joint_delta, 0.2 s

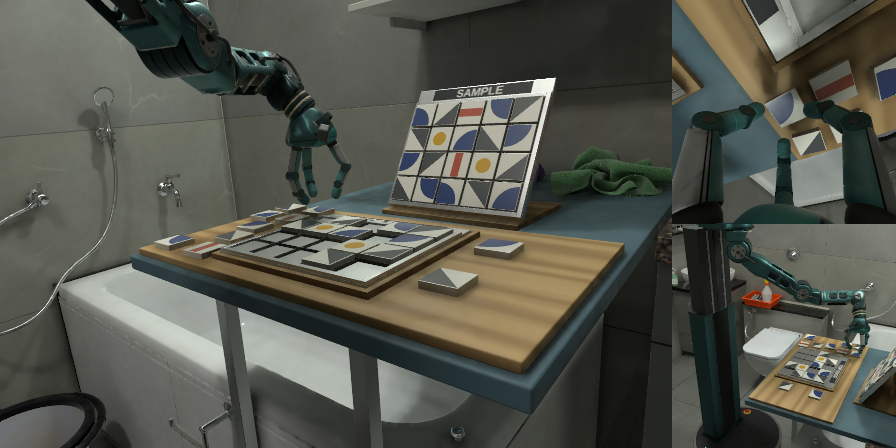R joints -32 50 41 -41 -86 -93, 594 238 55, 4 0 -100, -61 80 -2, 53, tips 0 -35 152, 30 17 153, -31 18 153. Torso joints 732. Base. Camera 43 -473 211, 62 75 -24, 75 -65 -8

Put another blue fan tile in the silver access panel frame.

R499502475499516515500t500500500i500500500m500500500 B500500500
